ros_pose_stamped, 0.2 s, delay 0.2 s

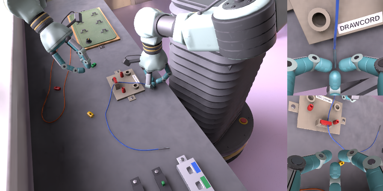R 537 -203 126, -20 55 -81, 69 66 28, 13, tips 0 -15 147, 12 7 147, -12 7 146. L 366 -64 -1, 0 0 -100, -16 -99 0, 11, tips 0 15 132, 12 -7 132, -11 -6 132. Base. Camera 753 303 527, -44 -50 -74, -68 73 -8
right_pose: {position: {x: 0.5373, y: -0.2030, z: 0.1256}, orientation: {x: -0.337, y: -0.889, z: -0.235, w: 0.204}}
right_gripper: {position: 0.0125}
right_thumb: {thumb_x: 0.0000, thumb_y: -0.0145, thumb_z: 0.1468}
right_index: {index_x: 0.0124, index_y: 0.0070, index_z: 0.1468}
right_middle: {middle_x: -0.0122, middle_y: 0.0070, middle_z: 0.1464}
left_pose: {position: {x: 0.3663, y: -0.0637, z: -0.0008}, orientation: {x: -0.997, y: 0.082, z: -0.001, w: 0.001}}
left_gripper: {position: 0.0111}
left_thumb: {thumb_x: 0.0000, thumb_y: 0.0149, thumb_z: 0.1322}
left_index: {index_x: 0.0116, index_y: -0.0071, index_z: 0.1322}
left_middle: {middle_x: -0.0105, middle_y: -0.0063, middle_z: 0.1322}
base: {forward: 0.0000, left: 0.0000, turn_left: 0.000}

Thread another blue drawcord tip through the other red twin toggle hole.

right_pose: {position: {x: 0.5373, y: -0.2031, z: 0.1255}, orientation: {x: -0.337, y: -0.889, z: -0.235, w: 0.204}}
right_thumb: {thumb_x: 0.0000, thumb_y: -0.0150, thumb_z: 0.1468}
right_index: {index_x: 0.0124, index_y: 0.0068, index_z: 0.1468}
right_middle: {middle_x: -0.0120, middle_y: 0.0068, middle_z: 0.1471}
left_pose: {position: {x: 0.3684, y: -0.0621, z: 0.0194}, orientation: {x: -0.997, y: 0.082, z: -0.001, w: 0.001}}
left_gripper: {position: 0.0125}
left_thumb: {thumb_x: 0.0000, thumb_y: 0.0151, thumb_z: 0.1325}
left_index: {index_x: 0.0122, index_y: -0.0074, index_z: 0.1325}
left_middle: {middle_x: -0.0112, middle_y: -0.0064, middle_z: 0.1321}
base: {forward: 0.0001, left: 0.0002, turn_left: 0.000}
